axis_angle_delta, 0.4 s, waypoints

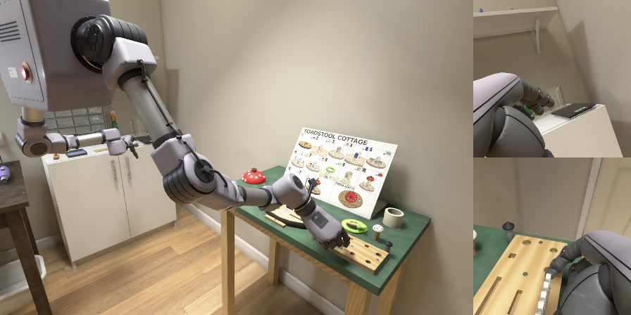R 376 -678 39, 48 -14 -87, -36 -93 -5, 35, tips 15 12 124, 24 80 126, 5 44 74, -11 40 65, -27 38 59. L 500 453 108, 65 29 -70, -40 -66 -64, 96, tips 15 12 123, 26 -105 124, 5 -106 125, -16 -106 122, -40 -102 103. Base. Camera -332 -788 528, 79 52 -33, 55 -83 1

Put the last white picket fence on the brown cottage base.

right position: 0.1 -0.1 0.3; gripper: 1.8; thumb: 0.1 1.7 -0.2; index: -0.1 -1.6 -0.2; middle: 0.0 0.0 -0.5; ring: 0.0 0.0 -0.4; little: 0.0 0.0 -0.4
left position: 0.0 0.0 0.0
base: 0.0 0.0 0.0
